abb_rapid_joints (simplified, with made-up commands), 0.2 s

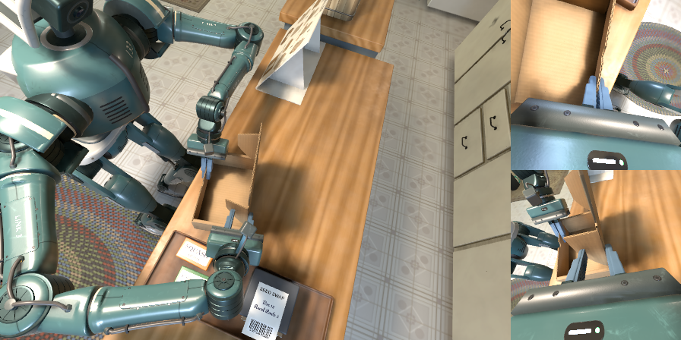R joints 88 54 -87 79 144 -78 -80, 502 -191 161, -13 82 -55, 99 15 0, 34. L joints 81 25 -91 119 72 -60 16, 349 -64 45, 8 -50 -86, -99 -16 0, 3. Torso joints 302. Base. Camera 543 -373 762, -7 46 -88, 95 31 9
T_ROB_R: MoveAbsJ [88.2,54.0,-87.4,78.6,144.0,-77.6,-80.3], v10, fine, tool0;
T_ROB_R: g_MoveTo 33.8;
T_ROB_L: MoveAbsJ [80.6,24.7,-91.1,119.1,72.3,-60.4,15.9], v10, fine, tool0;
T_ROB_L: g_MoveTo 2.5;
Set_torso [302.3];
Set_base [0.0,0.0,0.0];

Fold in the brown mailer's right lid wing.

T_ROB_R: MoveAbsJ [87.8,51.6,-87.0,78.5,143.5,-75.9,-78.8], v100, fine, tool0;
T_ROB_R: g_MoveTo 11.4;
T_ROB_L: MoveAbsJ [80.7,24.3,-91.2,118.7,72.9,-60.5,15.0], v10, fine, tool0;
T_ROB_L: g_MoveTo 0.5;
Set_base [0.1,-0.1,0.0];
